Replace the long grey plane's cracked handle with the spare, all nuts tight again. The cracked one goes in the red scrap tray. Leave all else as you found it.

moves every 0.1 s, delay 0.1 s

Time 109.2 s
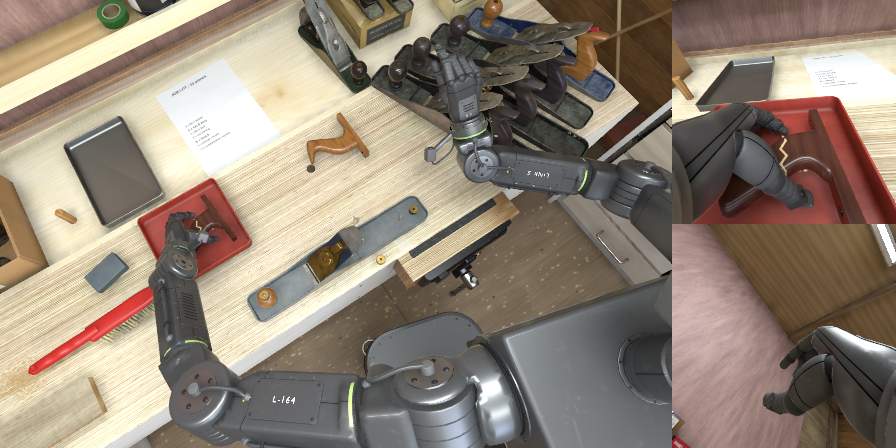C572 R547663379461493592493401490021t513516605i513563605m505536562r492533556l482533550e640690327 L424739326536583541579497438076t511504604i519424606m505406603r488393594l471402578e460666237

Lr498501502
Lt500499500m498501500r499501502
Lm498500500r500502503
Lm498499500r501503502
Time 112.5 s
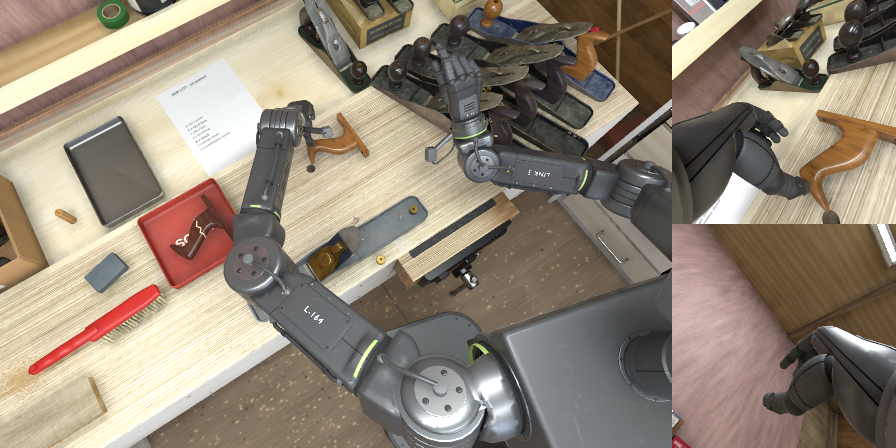C572 R547663379461493592493401490021t513516605i513563605m505536562r492533556l482533550e640690327 L486723379517598500504500400056t512495605i518427605m504427605r490426602l477424591e475665283

hold
L501500499
hold
hold
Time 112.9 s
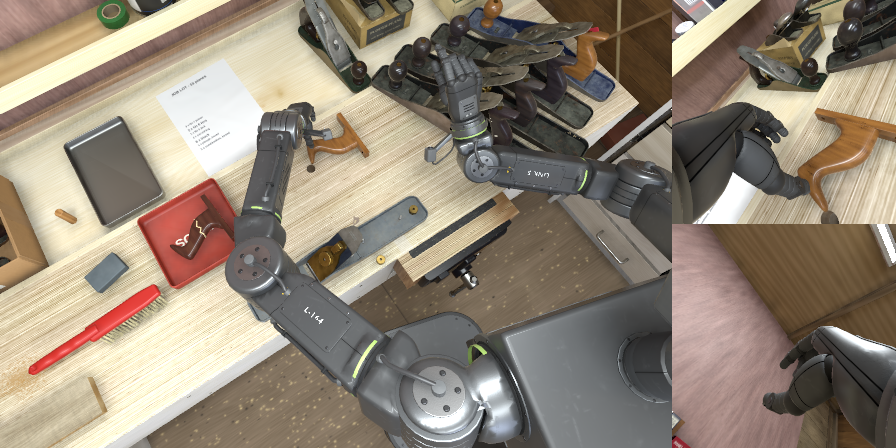C572 R547663379461493592493401490021t513516605i513563605m505536562r492533556l482533550e640690327 L486724379518598501503500400056t512495605i518427605m504427605r490426602l477424591e475665283

L504514497
L508528495500500501500
L509535495
L509533496
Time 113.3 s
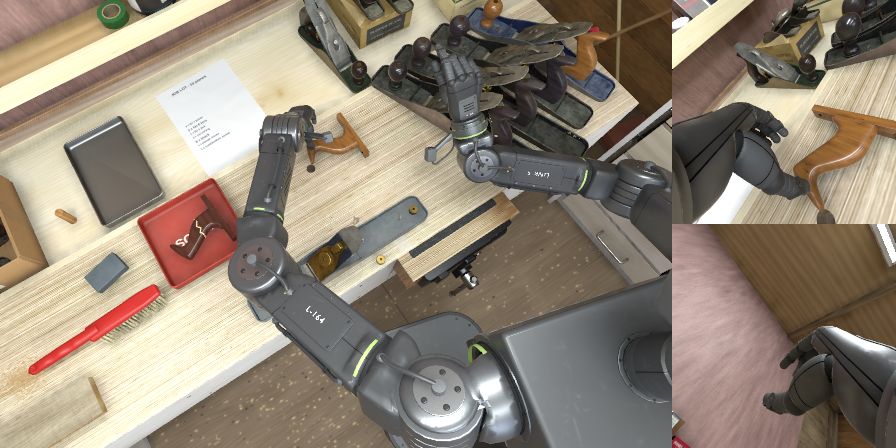C572 R547663379461493592493401490021t513516605i513563605m505536562r492533556l482533550e640690327 L487727379518598501503500400056t512495605i518427605m504427605r490426602l477424591e477667283

L507526497
L505520498
L504511499
hold
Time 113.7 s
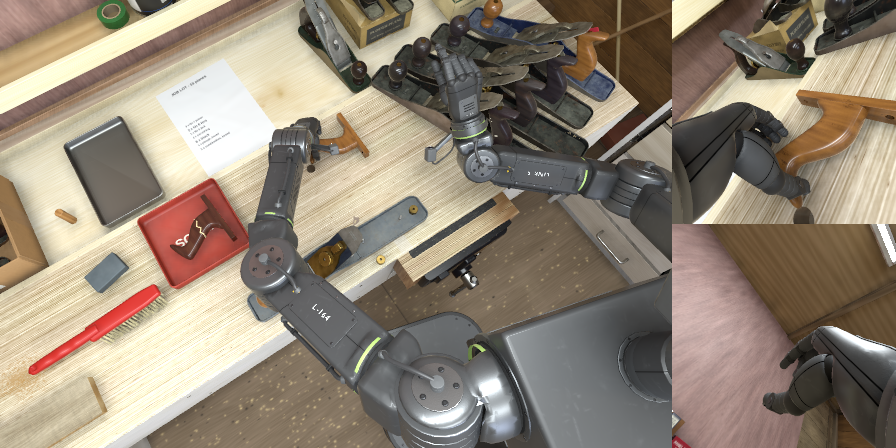C572 R547663379461493592493401490021t513516605i513563605m505536562r492533556l482533550e640690327 L489738378517599501503500400056t513495605i518427605m504427605r490426602l477424591e480672284

L502500499
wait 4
L500499498
hold
hold
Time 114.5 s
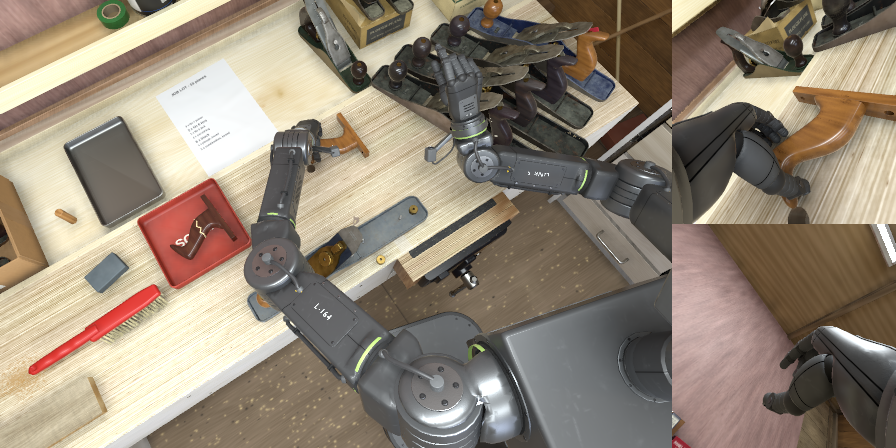C572 R547663379461493592493401490021t513516605i513563605m505536562r492533556l482533550e640690327 L490740378517599501503500400056t513495605i518427605m504427605r490426602l477424591e481673284

hold
Lt500503500i500506500m500506500r500493500l500494498
Li500516500m500515500r500489500l499488494
Lt499489499m500515500r500489500
Lt498472499i500513500m500511500r500491500l499490494
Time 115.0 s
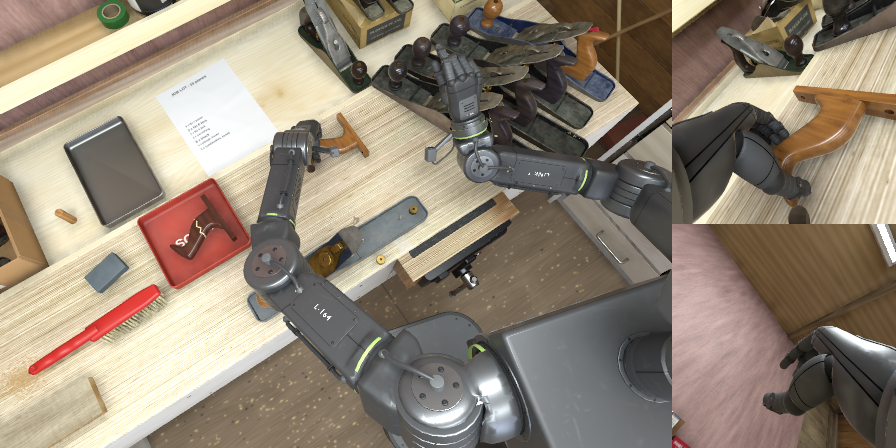C572 R547663379461493592493401490021t513516605i513563605m505536562r492533556l482533550e640690327 L489740378517599501503500400051t513497605i518433606m504433605r490420602l477420590e481673284

Lt499457492i500509499m500507499r500494500l499493496
Lt501464492i499511499m500502500
Lt504463488i499516497m500505499
Lt506466488m500511497
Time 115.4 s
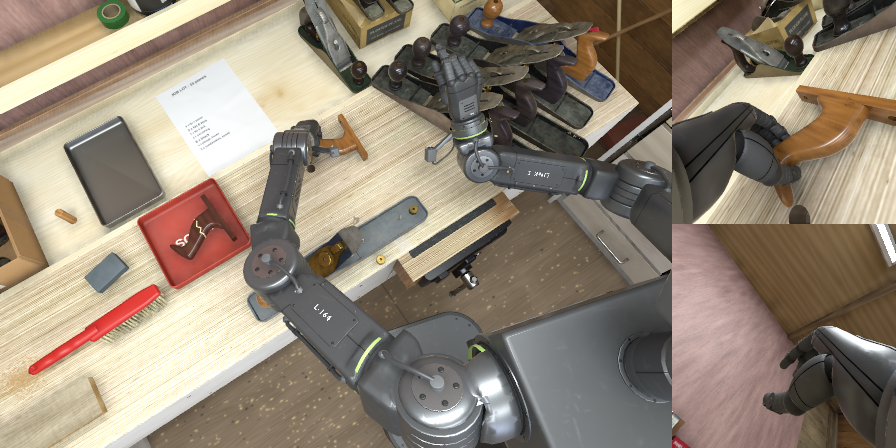C572 R547663379461493592493401490021t513516605i513563605m505536562r492533556l482533550e640690327 L489740378517599501504500400027t510478605i518438607m503438606r490410602l476411585e480673284

Lt507469490m500513497
Lt508473491
Lt508477493
hold
hold
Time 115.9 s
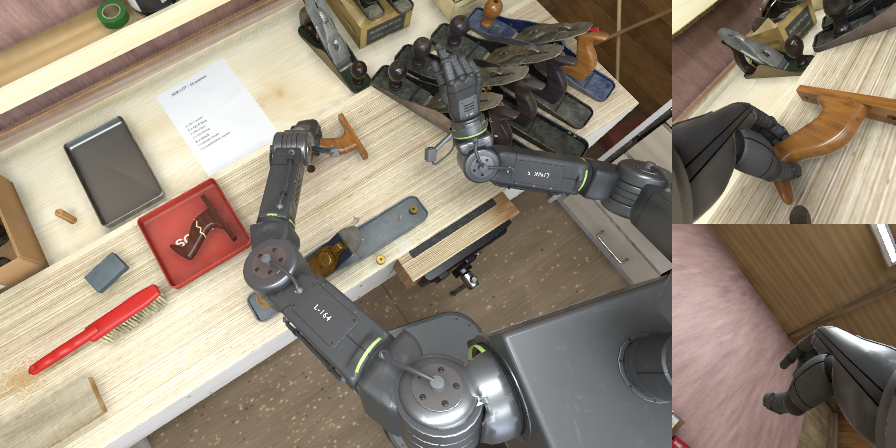C572 R547663379461493592493401490021t513516605i513563605m505536562r492533556l482533550e640690327 L489740378517599501503501400027t512477606i518438607m503438607r490410602l475409584e480673284

L501496498
L501492498
L501483499
L501475499
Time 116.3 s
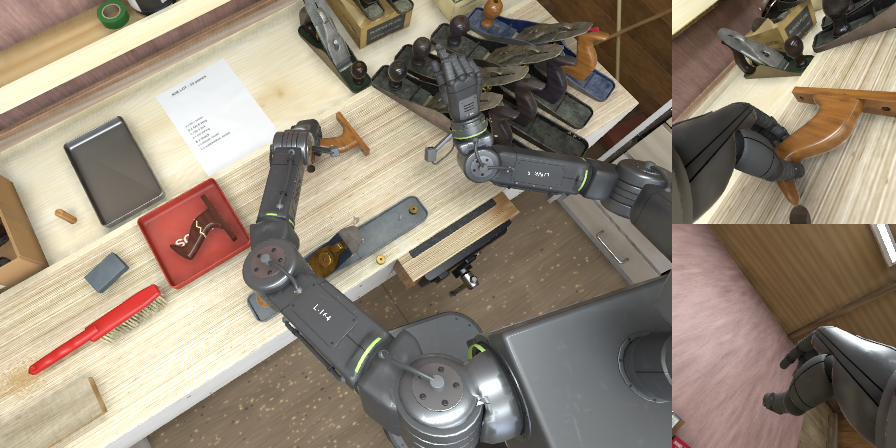C572 R547663379461493592493401490021t513516605i513563605m505536562r492533556l482533550e640690327 L489739378517599501503500400027t514479607i518439607m503440607r490410602l475409584e480672283

L504463501e490482500
L508454504500499499500
L516448511500497497500
L524446518499496496500
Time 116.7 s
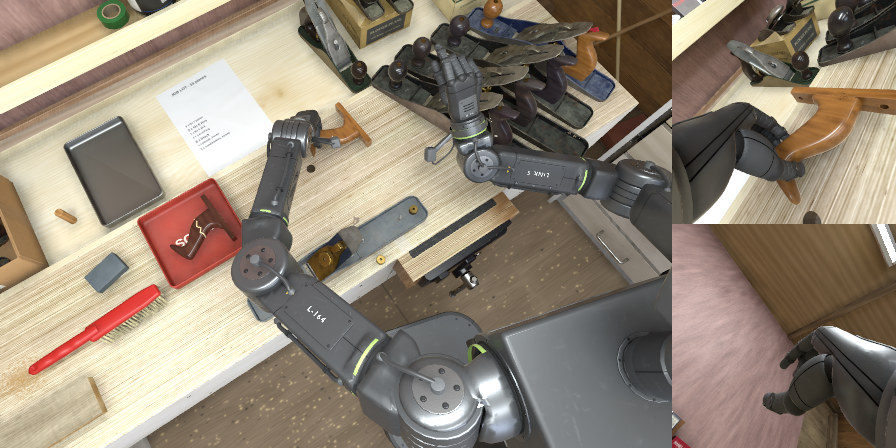C572 R547663379461493592493401490021t513516605i513563605m505536562r492533556l482533550e640690327 L490729379517599501504500400027t515479607i518439607m503440607r490410602l475409584e476667283

L531444524500494495500
L535444526500493496500
L536443525501492496500e516475527
L536442523501492497500
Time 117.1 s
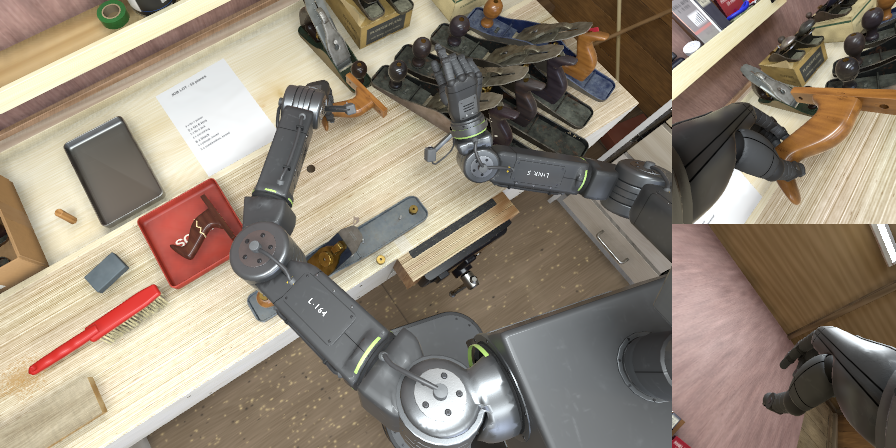C572 R547663379461493592493401490021t513516605i513563605m505536562r492533556l482533550e640690327 L499711386522598502510500401027t515479607i518439607m503440607r490410602l475409584e478660288

L535440520501491497500
L535440517502491498500
L534439515502490498500
L533438513503489499500
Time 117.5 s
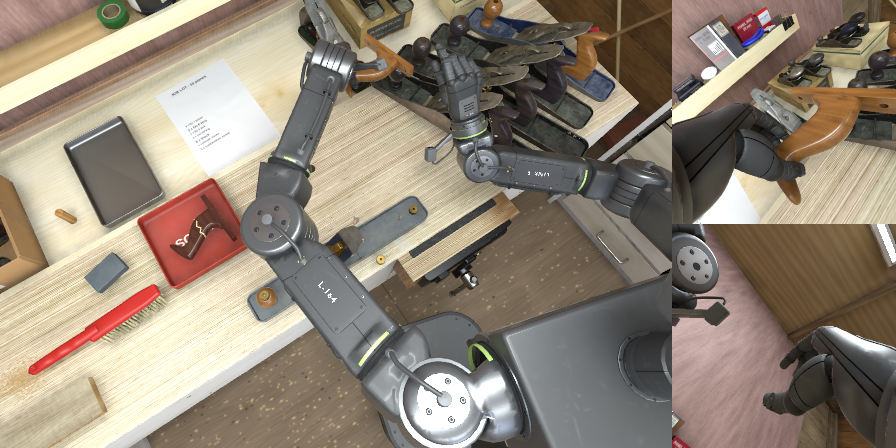C572 R547663379461493592493401490021t513516605i513563605m505536562r492533556l482533550e640690327 L511691394524597505520500402027t515479607i518439607m503440607r490410602l475409584e483651296

L532437511504488500500
L531439508504488500500e521468517
L526448505504489500500
L519461503503492500500
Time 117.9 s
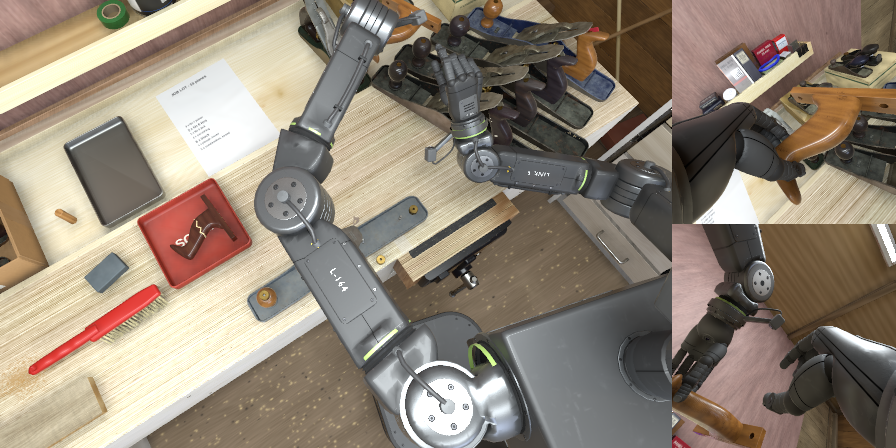C572 R547663379461493592493401490021t513516605i513563605m505536562r492533556l482533550e640690327 L521670399524596512533503406027t515479607i518439607m503440607r490410602l475409584e490642302

L511477501502495500500
hold
hold
hold
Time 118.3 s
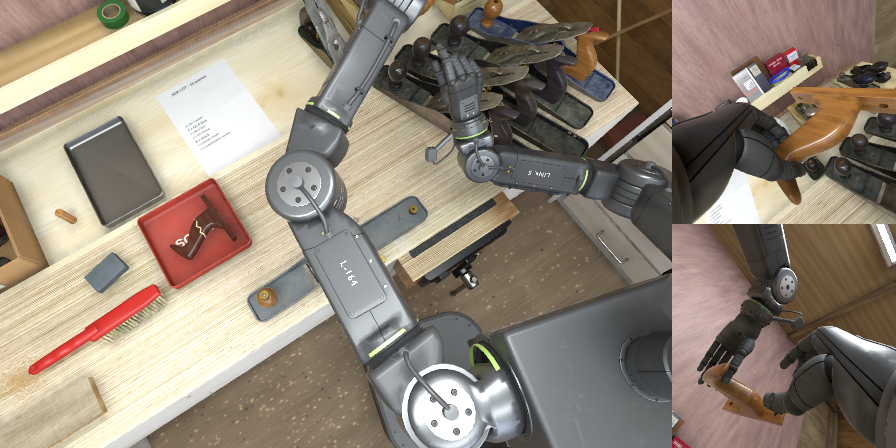C572 R547663379461493592493401490021t513516605i513563605m505536562r492533556l482533550e640690327 L526660400523596516540506409027t515479607i518439607m503440607r490410602l475409584e493636304

hold
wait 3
L500500498
hold
hold
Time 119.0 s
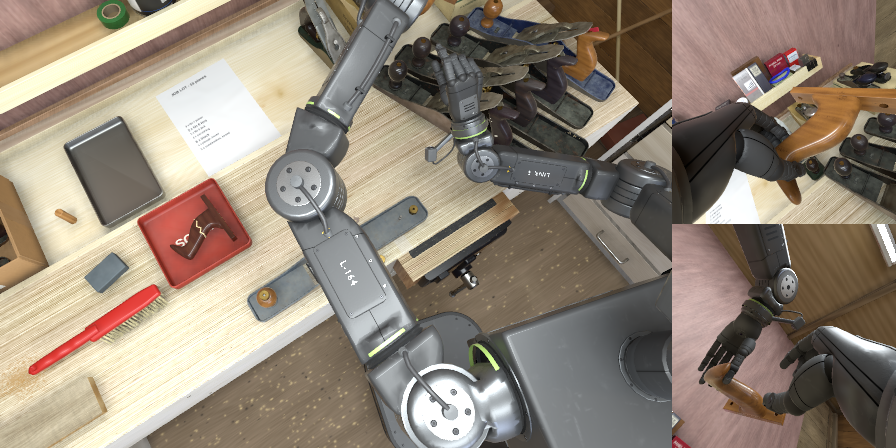C572 R547663379461493592493401490021t513516605i513563605m505536562r492533556l482533550e640690327 L526660401523596516540506409027t515479607i518439607m503440607r490410602l475409584e493636304

L500499498
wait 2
B497499502
B489495509
B477489519
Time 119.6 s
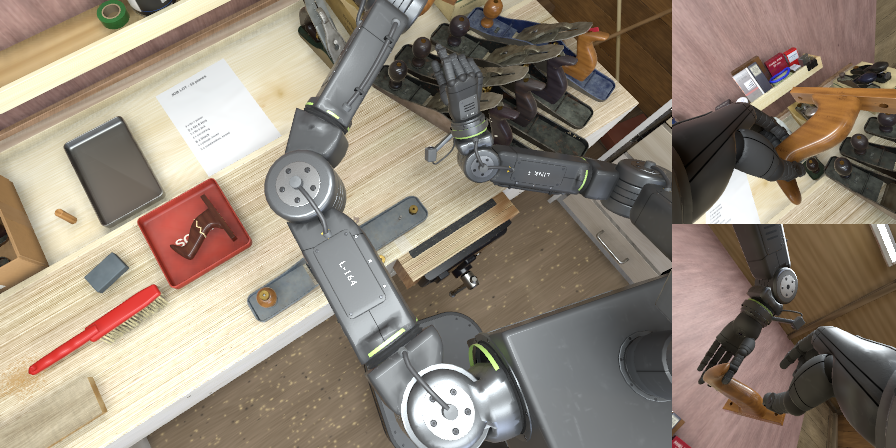C572 R547663379461494592493401490021t513516605i513563605m505536562r492533556l482533550e641690327 L526661400523596516540506409027t515479607i518439607m503440607r490410602l475409584e493636304

B466484529
B456479537
B449475543
B444473547
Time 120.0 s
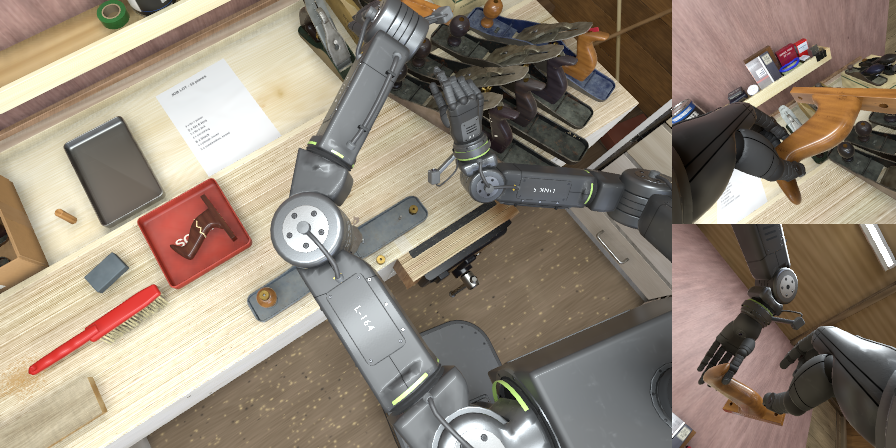C572 R546663365454493589494401489021t513516605i513563605m505536562r492533556l482533550e644690320 L523661384522596518548506412027t515479607i518439607m503440607r490410602l475409584e498636285

B443472548
B444473547
B448475544
B454478539
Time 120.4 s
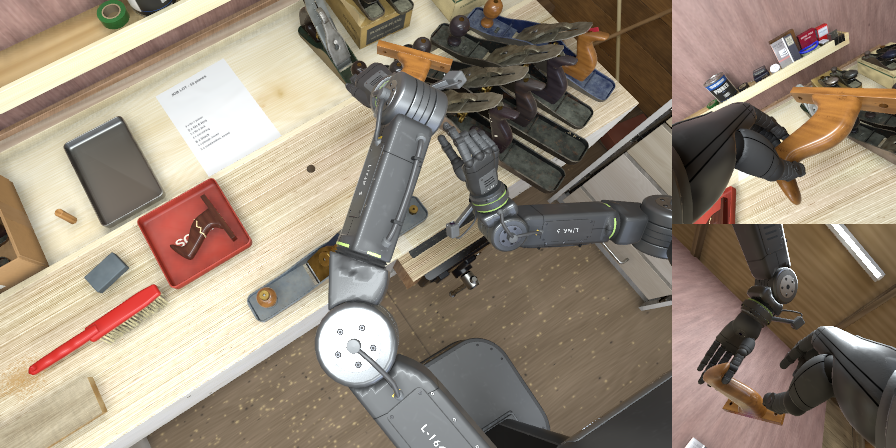C572 R548662338442493581496401489021t513516605i513563605m505536562r492533556l482533550e650690308 L523660354519596521559506420027t515479607i518439607m503440607r490410602l475409584e512636253

B463482532
B473487522
B485493512
hold
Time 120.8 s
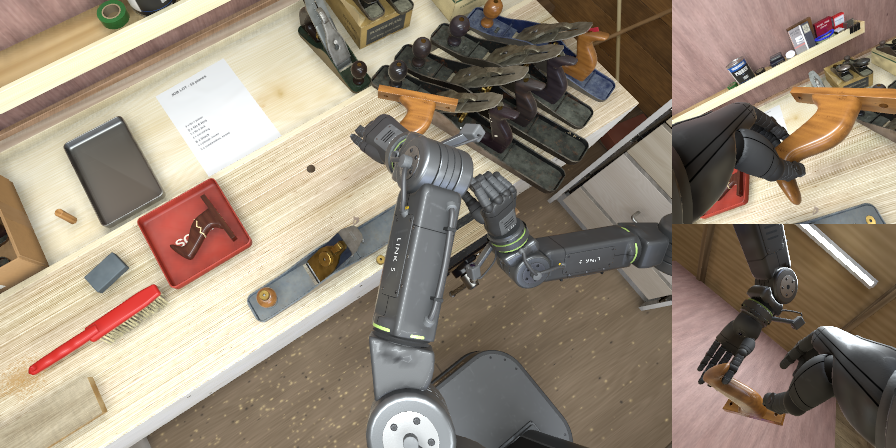C572 R552662321435493575497401488021t513516605i513563605m505536562r492533556l482533550e656690301 L525660334516596523567506426027t515479607i518439607m503440607r490410602l475409584e524636233

hold
hold
hold
hold
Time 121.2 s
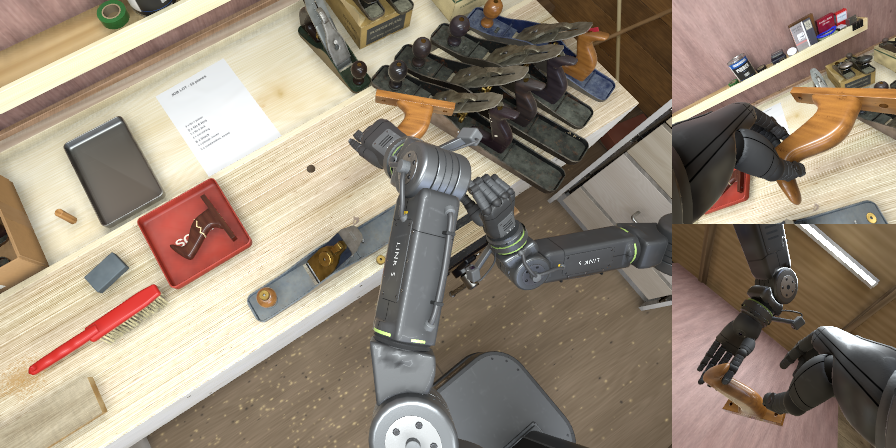C572 R550663321434494575496401489021t513516605i513563605m505536562r492533556l482533550e656690300 L524661334517596522568505426027t515479607i518439607m503440607r490410602l475409584e525636232

hold
hold
hold
hold
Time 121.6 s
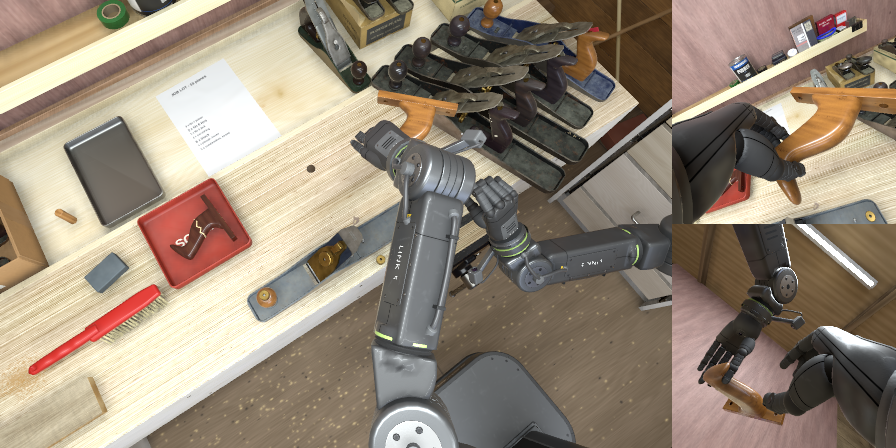C572 R552662320434493575497401488021t513516605i513563605m505536562r492533556l482533550e657690300 L525660333516596523567506426027t515479607i518439607m503440607r490410602l475409584e524636231

hold
hold
hold
Ri500501500m500500501
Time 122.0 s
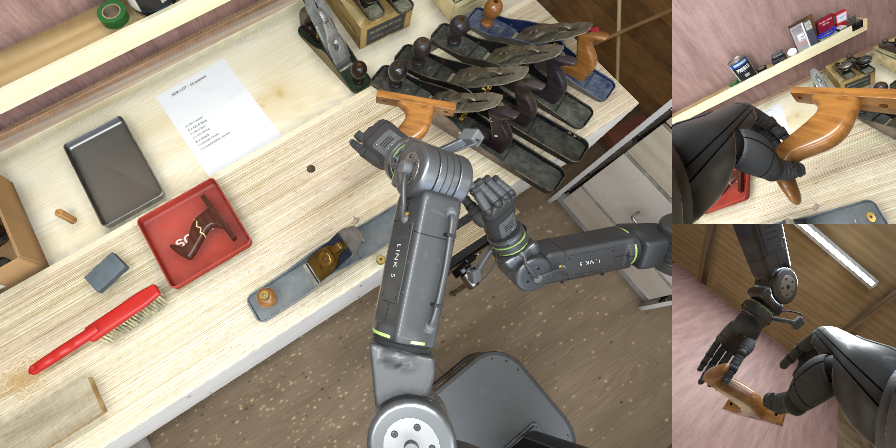C572 R551663320434493575497401488021t513516605i513563605m505536562r492533556l482533550e656690300 L525661333517596523567506426027t515479607i518439607m503440607r490410602l475409584e524636232

Rt500494501i500508501m499501510r500499504l501499501
Rt500485501i502517501m499508527r499501521l501498512
Rt500478499i504520500m498532539r497523542l499509532
Rt500480497i503516498m499550531r498547542l495536539
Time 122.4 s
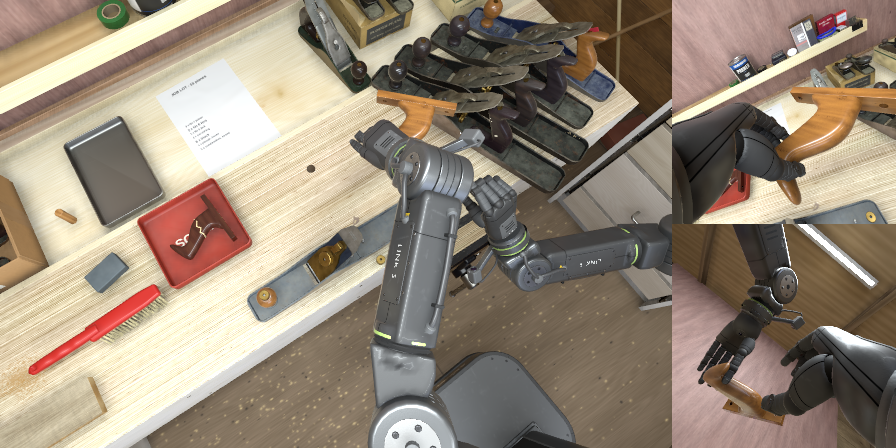C572 R551663320434493575497401488032t513510606i513571607m504537574r492532562l483532553e656690300 L525661333516596523567506426027t515479607i518439607m503440607r490410602l475409584e524636232

Ri502510497m499545515r499554524l493554523
Ri502505499m500524502r500533506l494542506
Rm500509500r500516498l499521495
Rt500499500m500503500r500506499l501507497
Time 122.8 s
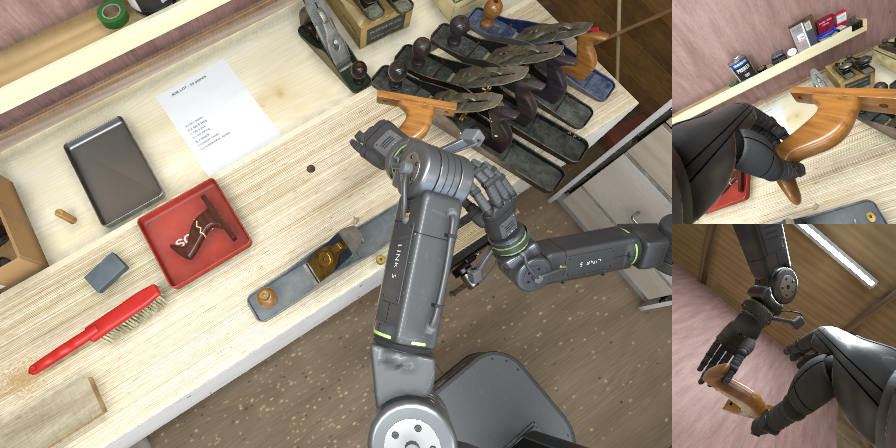C572 R551663320434493575497401488080t513491603i517586605m503587605r490584604l476579590e656690300 L525661333516596523567506426027t515479607i518439607m503440607r490410602l475409584e524636232

Rl501505497
hold
hold
hold
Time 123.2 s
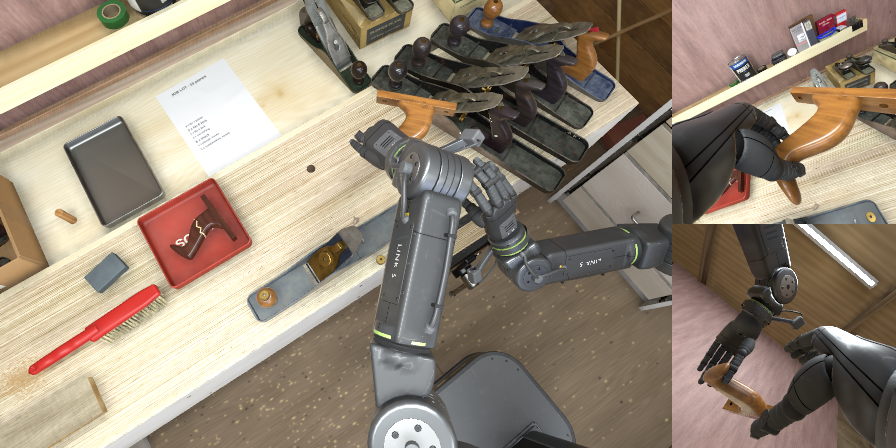C572 R551663320434493575497401488080t513489603i518589604m504589605r490590603l477587586e656690300 L525661333516596523567506426027t515479607i518439607m503440607r490410602l475409584e524636232

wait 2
R490498509500498499500t500509501i500493501m500497500r500497500l500497502
R479496520500496499500t500514501i500487501m500491500r500491500l500492504
R469495530500495498500t500516501i500485501m500488500r500489500l500490505
R465495533499495498500t500507500i500490500m500488500r500489500l500490503
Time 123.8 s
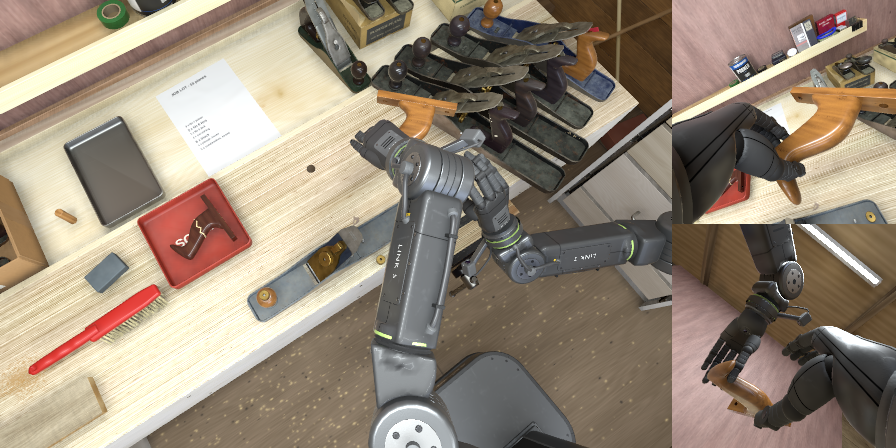C572 R547662324432494573496401488069t513500604i518579605m504584605r490584603l477582589e654689301 L525661333516596523567506426027t515479607i518439607m503440607r490410602l475409584e524636232

R470496529499496498500t500505500m500494500r500491500l500496502
R477496522m500495500r500496500l500498501
R483496517t500506500i500498500m500499500r500497500
R486497514t500501500i500499500m500497500
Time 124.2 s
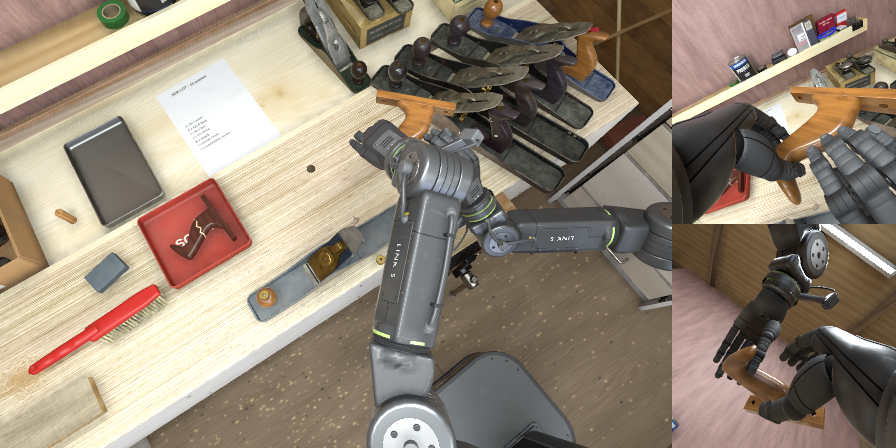C572 R536661334429495570495401489054t513507604i518572605m504574605r490574603l477575592e646683303 L525661333516596523567506426027t515479607i518439607m503440607r490410602l475409584e524636232

R488498513500500500500l500499500
R490498510
R494498506
hold
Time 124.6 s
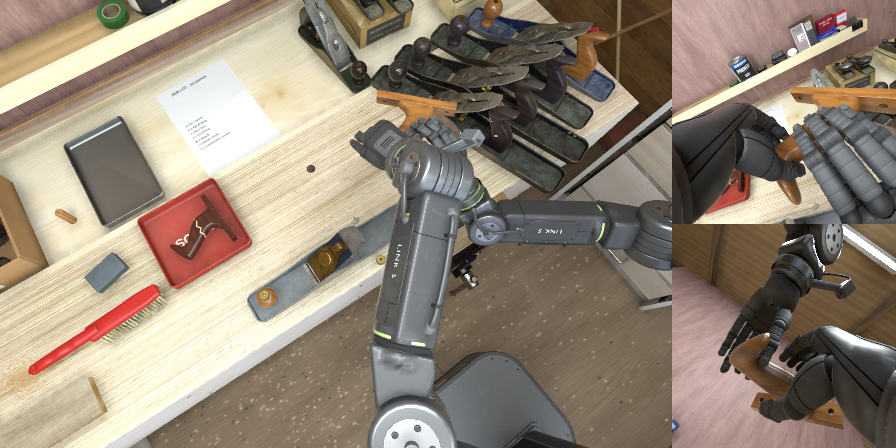C572 R532661338429495570495401488051t513508604i518571605m504572605r490573603l477574592e640681303 L525661333516596523567506426027t515479607i518439607m503440607r490410602l475409584e524636231

R500499500
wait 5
R501499498
hold
R500499498
hold
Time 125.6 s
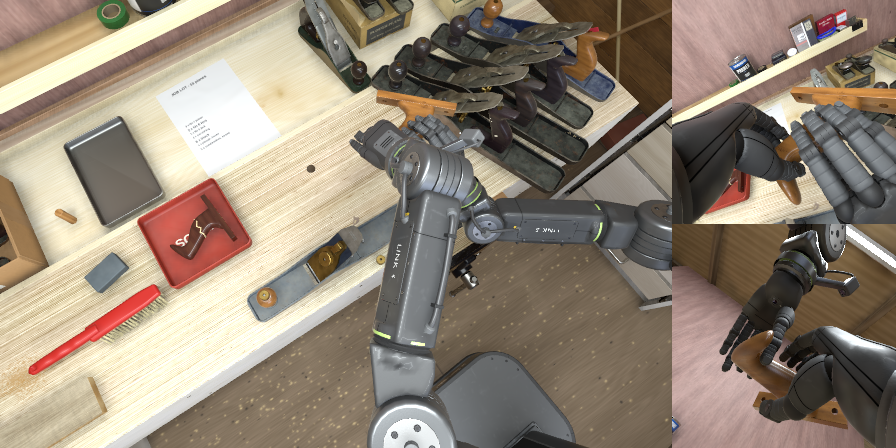C572 R531661339429495570495401489051t513507604i518571605m504572605r490573603l477574592e639680302 L525661333516596523567506426027t515479607i518439607m503440607r490410602l475409584e524636231

hold
hold
hold
Rt500515500i500488500m500488500r500501500l500506498
Rt500523500i500486500m500485500
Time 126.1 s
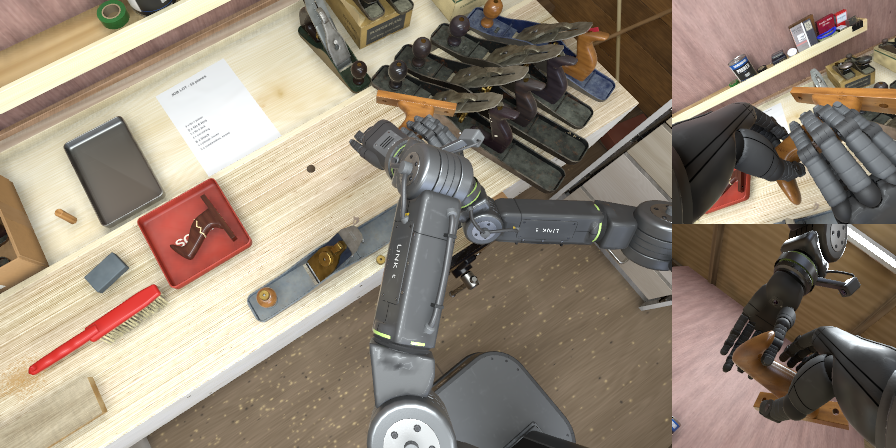C572 R531661338429495570495401489051t513507604i518571605m504572605r490573603l477574592e639680302 L525661333516596523567506426027t515479607i518439607m503440607r490410602l475409584e524636231

Ri500486500m500486500
Ri500491500
Rt500509499m500496500
Rt500515497i499491499m500494499
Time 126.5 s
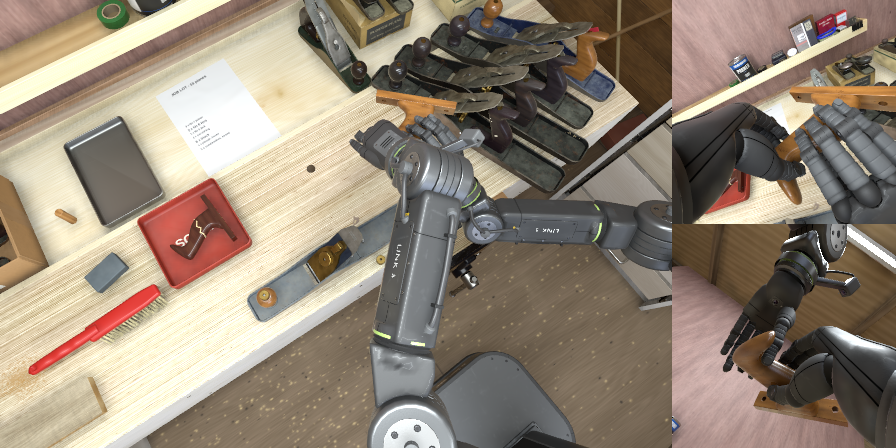C572 R531661338429495570495401489020t513525605i518557606m504558606r490573603l477580590e639680302 L525661333516596523567506426027t516479607i518439607m503440607r490410602l475409584e524636231

Rt501521494i499489498m500492498
Rt502525491m500491496
Rt503527490m500489495
Rm500487494
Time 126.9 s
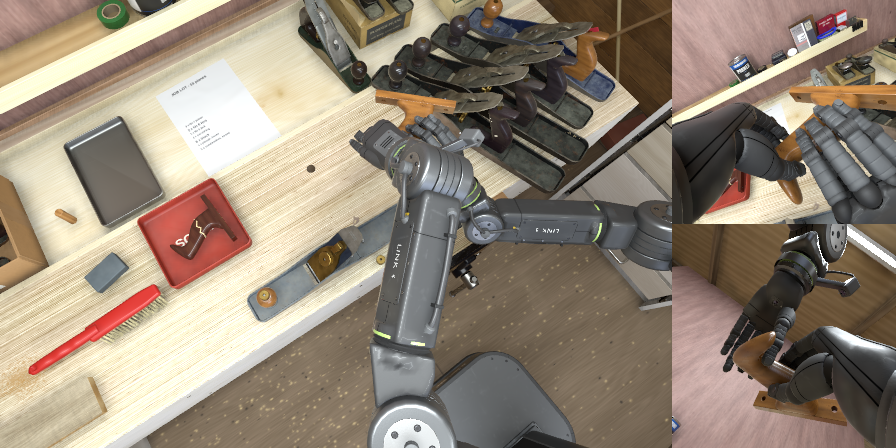C572 R531661338429496570495401489018t512527606i517557607m503558606r490573603l477580590e639680302 L525661333517596523567506426027t516479607i518439607m503440607r490410602l475409584e524636231

Rm500486493
hold
hold
hold
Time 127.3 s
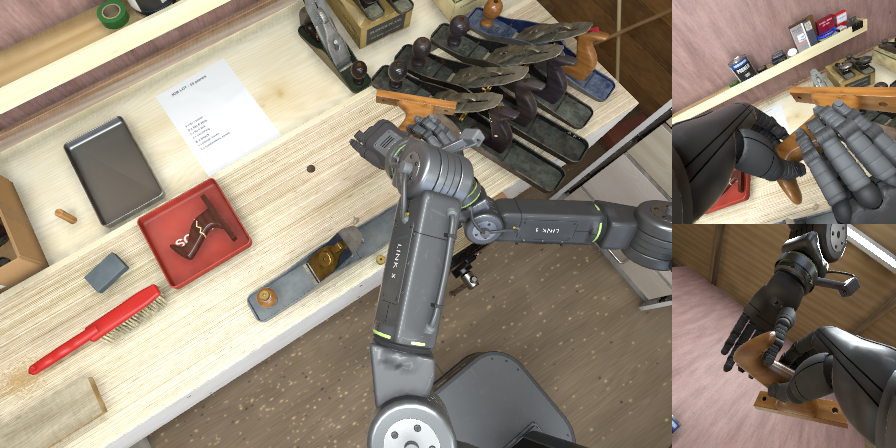C572 R531661338429496570495401488017t512527606i517557607m502557605r490574603l477580590e639680302 L525660333516596523567506426027t516479607i518439607m503440607r490410602l475409584e524636231

hold
R502498499
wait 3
Lt494514498i500489500m500487500
Lt493525496i500482499m500484500
Lt493525495i500480498m500484499
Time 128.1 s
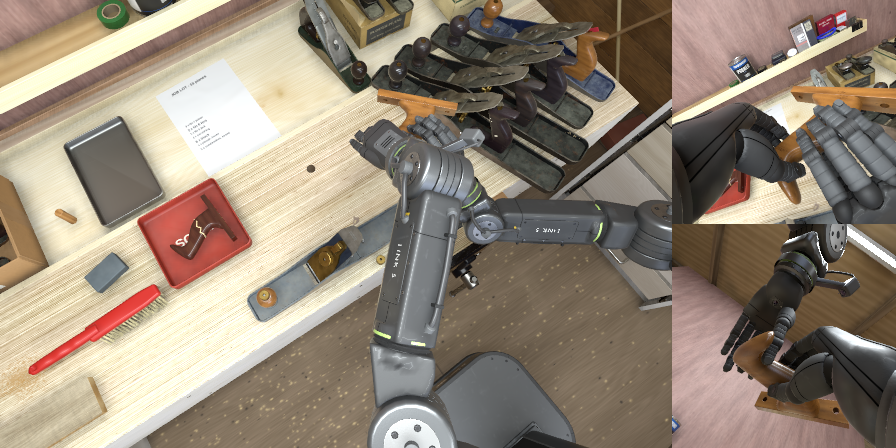C572 R531661338429496570495401488017t512527606i517557607m502557605r490574603l477580590e639680302 L525660333516596523567506426034t514482606i518435608m503435607r490410602l475409584e524636231

Lt496521495i500490499m500490499
Lt499513496i500504500m500499500
Lt502504500i500510501m500504501
Lt502495502i500508500m500504500
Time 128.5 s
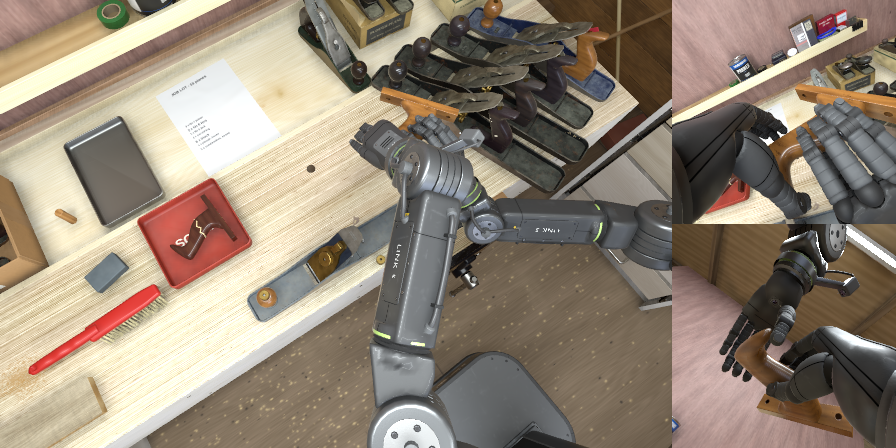C572 R531661339429495570495401489017t514527606i517557607m502556604r490574603l477580590e639680302 L525661333517596523567506426072t510508601i518424607m503423606r490410602l475409584e524636231

Lt502488503i500503499
Lt502487503i500500499m500501499
Lt501490502m500500499
Lt501493501
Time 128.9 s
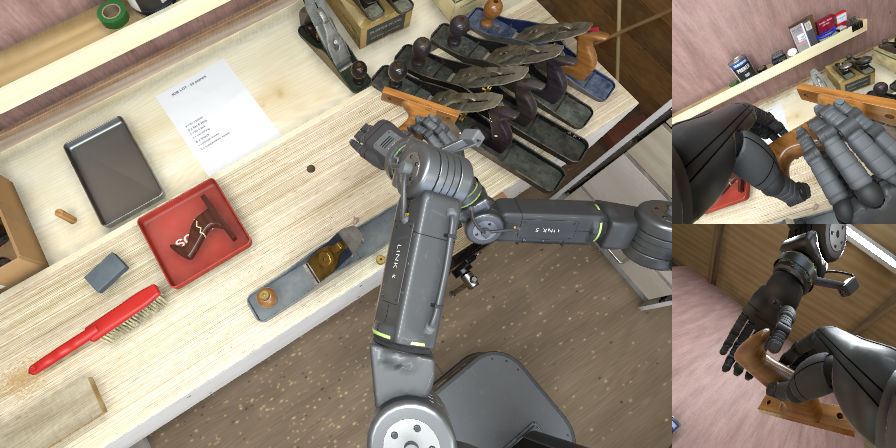C572 R531661338429496570495401489017t514527606i517557607m502556604r490574603l477580590e639680302 L525661333517596523567506426058t512499604i518429606m503427606r490410602l475409584e524636231

Lt501492500
Lt500493499
hold
L500496498t498499499
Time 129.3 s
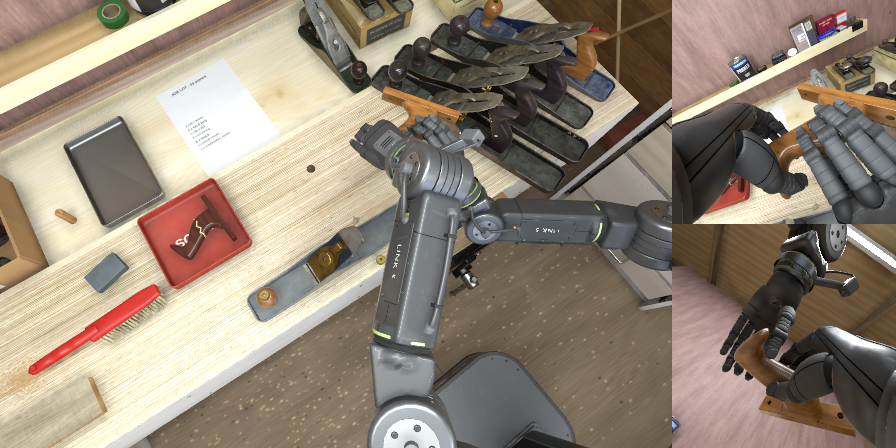C572 R531661338429496570495401489017t514527606i517557607m502556604r490574603l477580590e639680302 L525661333517596523567506426048t513488604i518429606m503427605r490410602l475409584e524636231

L499489496t498503500
L498479494t498507500
L496471492t498509501
R501500498498499499500 L495469489501500500500t499510500
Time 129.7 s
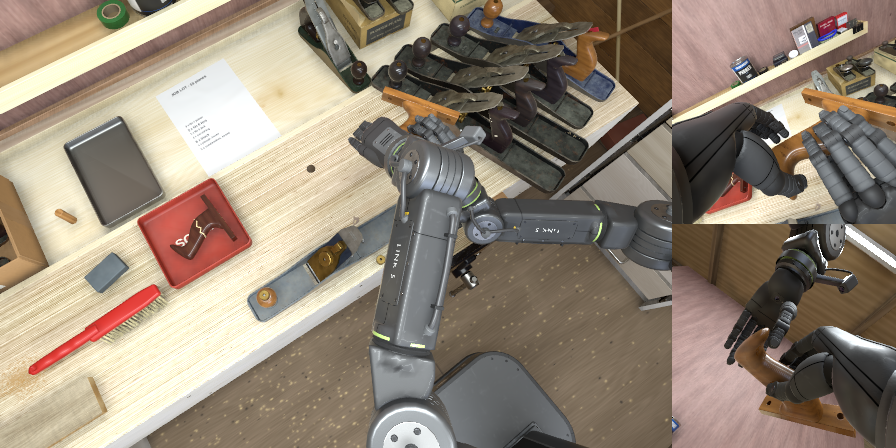C572 R531661338429496570495401489017t514527606i517557607m502556604r490574603l477580590e639680302 L524657332517596523567506426051t512492604i518429606m503427605r490410602l475409584e524635231

R502502498495498497500 L493473485502499499500t499508500
R502506497490496494500 L490490477506497497500t501500500
R502509497485494491500e512502504 L486514465512495495500t501495500
R502511496481493489500e514501505 L483534456517493492500t501493500
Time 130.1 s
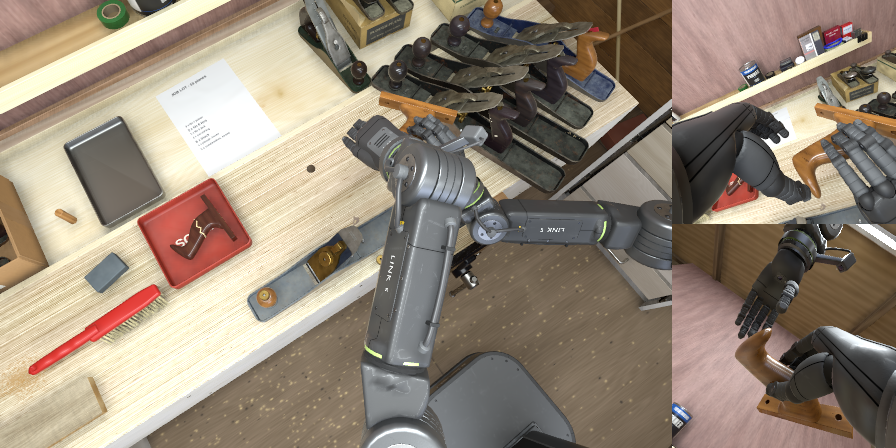C572 R532662338427504568491400496017t514527606i517557607m502556604r490574603l477580590e641681303 L521650327518595527569508428059t512499604i518429606m503427605r490410602l475409584e521632227

R501512495480492489500 L481545449519492491500
R501512494480492489500 L482549447520492490500
R501512495480491490500 L482551447520491490500e483542427
R502513497479491490500 L483552449521491490500t500499500i500499499e491539427
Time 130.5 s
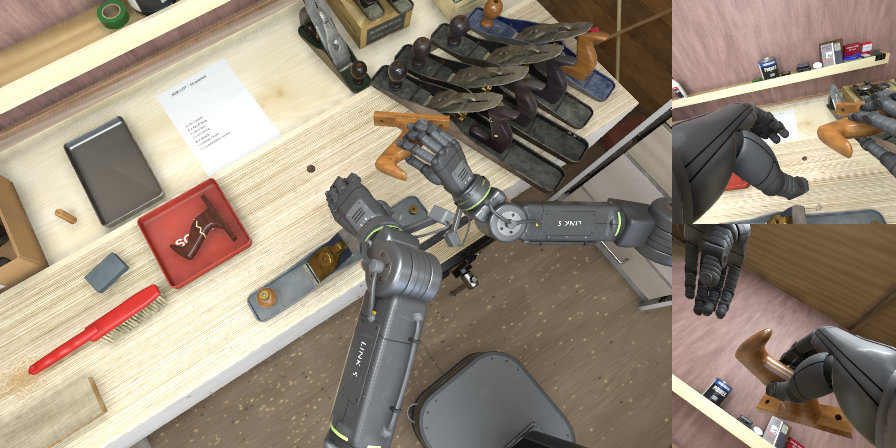C572 R531668337424529558477404517017t514527606i517557607m502556604r490574603l477580590e646681304 L515664312522584549577516438053t512493604i518429606m503427605r490410602l475409584e510646205

R503513498479492491500 L484552449521492490500
R503513498478492491500 L488552452519492491500
R502514497478492491500 L493553457516490491500
R502514497478491492500 L503555470511487491500
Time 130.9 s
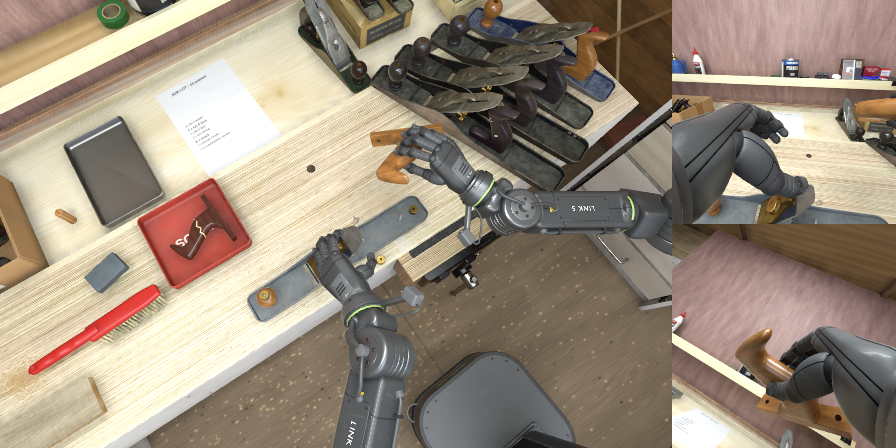C572 R531673335423549540465414537017t514527606i517557607m502556604r490574603l477580590e649678307 L509681296524567570585521451053t512493604i518428605m503427605r490410602l475409584e508659181

R502515498477492493500 L515557485504483491500e517542495
R502515499477492494500 L526558498499479492500e519545515
R503515500477493495500 L531559505496477492500
R502516499477493496500 L533559507495477492500
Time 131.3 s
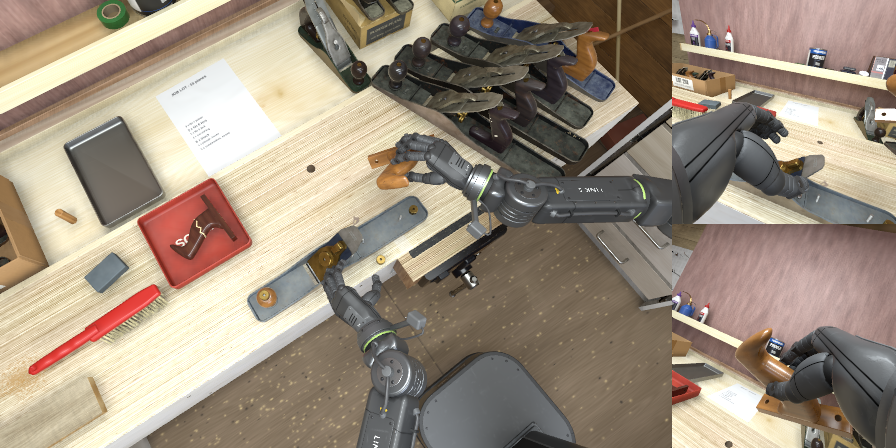C572 R531679334425563518454430554017t514527606i517557607m502556604r490574603l477580590e651672311 L513700291515562577594514470053t512493604i518428605m503427605r490410602l475409584e514672175

R502516498476493496500 L534559506494477491500
R502516498476493497500e499478509 L532555505494478492500e533541534
R502516497476493498500e498478508 L528548504495481493500e531533531
R502517498476494500500e497481506 L521534503496486495500
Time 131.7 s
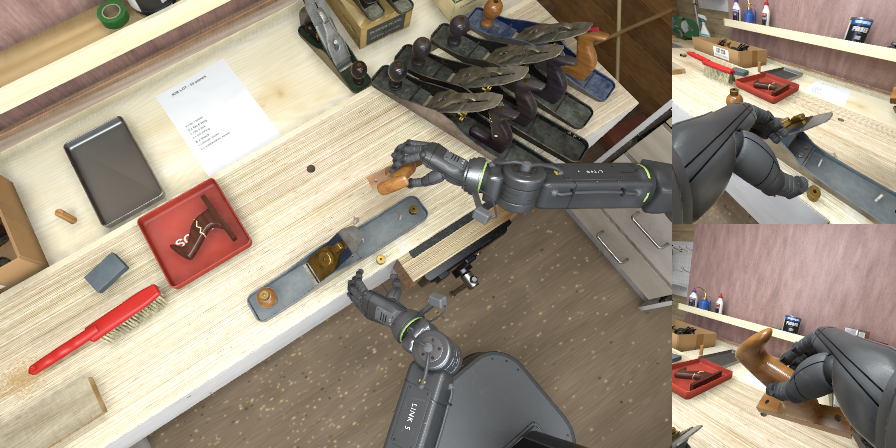C572 R531686333427568493446449567017t514527606i517557607m502556604r490574603l477580590e651666314 L523720293502565576600503495053t512493604i518428605m503427605r490410602l475409584e524688185

R502518498476495501500 L512519502
R502518498476496502500
R502518497476497502500
R501518496476497504500
